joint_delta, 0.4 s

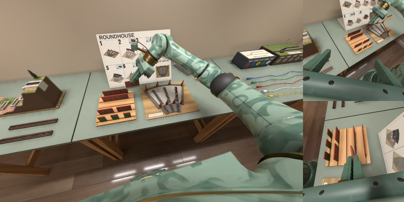R joints 72 24 -55 80 -113 93 -76, 548 -28 138, -4 69 -72, 100 6 0, 3. L joints 69 123 -44 132 -53 62 -54, 337 348 324, 54 -54 -64, -71 -70 -1, 110. Torso joints 327. Base. Camera 143 -19 476, 59 -16 -79, -25 -97 0

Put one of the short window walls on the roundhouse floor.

R553540473324552617220497 L499500500500499500500500 B500500500
